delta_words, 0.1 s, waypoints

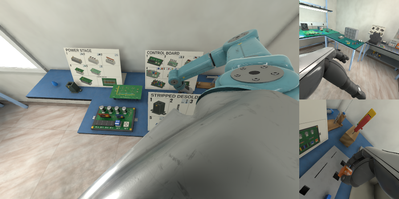R 242 586 413, 0 100 -1, 100 0 -9, 23, tips 15 28 124, 21 66 125, 4 66 125. L -478 264 0, -60 64 47, 62 0 79, 96, tips 15 12 123, 21 -106 124, 4 -106 125. Base. Head -44 56. Camera 1449, 0 83 56, 100 0 0

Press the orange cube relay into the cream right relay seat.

R left 70 up 40 near 10 tipnear 4 cw 19 tipleft 2 close 15t501518495i499489497m500494498 L right 1 down 1 B500500500 E502499
